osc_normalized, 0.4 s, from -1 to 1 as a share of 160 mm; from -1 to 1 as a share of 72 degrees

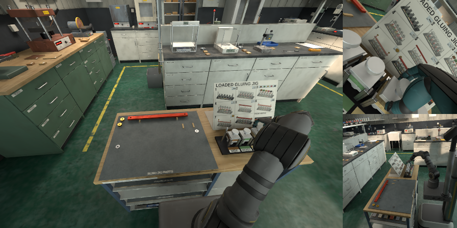R 428 -373 101, 0 0 -100, 100 0 0, 45, tips 13 11 104, 17 68 105, 3 69 105. Base. Camera 23 149 632, 74 -8 -67, -10 -99 0

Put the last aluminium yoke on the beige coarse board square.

[0.005, 0.004, -0.005, 0.000, 0.000, 0.000, 0.25, 0.000, 0.000, 0.000, 0.000, 0.000, 0.000, 0.000, 0.000, 0.000, 0.000, 0.000, 0.000]
